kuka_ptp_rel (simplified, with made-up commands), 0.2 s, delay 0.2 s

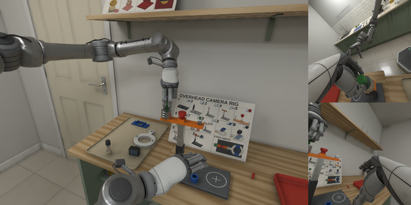R joints 32 17 -50 84 -28 -21 87, 709 79 224, 46 59 -66, 75 14 64, 104, tips 9 -10 133, 25 112 135, 6 113 135, -11 113 131. L joints 59 67 -46 87 115 -77 -57, 656 337 337, 1 0 -100, -7 100 0, 26, tips 15 -29 134, 26 -71 136, 7 -72 135, -11 -46 60. Torso joints 860. Base. Camera 640 -343 624, -5 92 -38, 100 5 -1

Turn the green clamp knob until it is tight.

R: PTP_REL {A1 0.00, A2 -0.02, A3 -0.09, A4 0.16, A5 -0.04, A6 -0.20, A7 -0.03}
L: PTP_REL {A1 0.80, A2 -1.49, A3 0.01, A4 -2.27, A5 -0.07, A6 -3.80, A7 -4.52}
L: GRIP(24.2)
L: SET_thumb({thumb_x 0.0, thumb_y 6.2, thumb_z 1.4})
L: SET_index({index_x 1.0, index_y -5.9, index_z 1.2})
L: SET_middle({middle_x 0.1, middle_y -3.7, middle_z 1.4})
SET_base({forward -0.1, left 0.1, turn_left 0.06})
